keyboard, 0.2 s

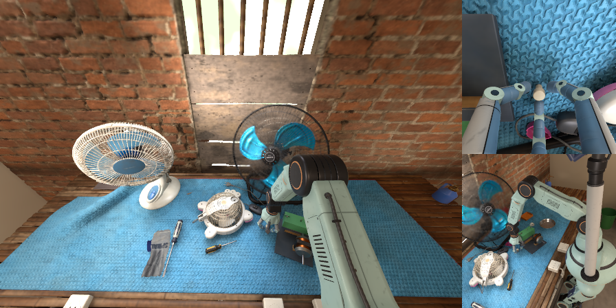R 200 825 434, -1 100 0, -63 0 78, 31, tips 0 -23 147, 20 12 146, -20 12 146. Base. Camera 1569, 0 60 80, 100 0 0

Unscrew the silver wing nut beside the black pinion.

> r16 x1
